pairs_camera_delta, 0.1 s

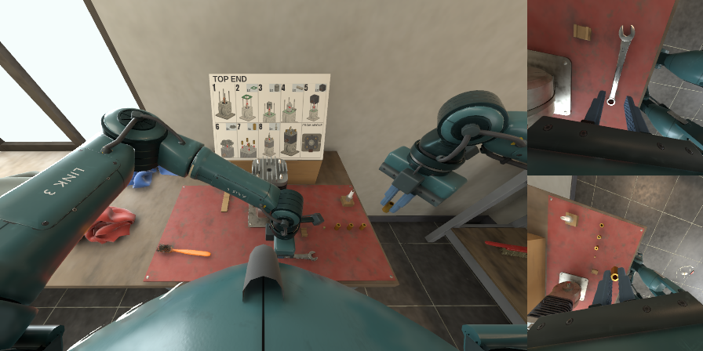R 290 64 399, 0 69 72, 51 62 -60, 12. L 50 211 516, 0 69 72, -3 72 -69, 34. Base. Head 0 46. Camera 590, 0 -70 -72

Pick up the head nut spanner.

R: position x=+0 y=+0 z=+0 grip=-12 | L: position x=+0 y=+3 z=+3 rotation rx=+0.1 ry=+0.0 rz=-0.2 | base forward=+0 left=+0 turn_left=+0.0
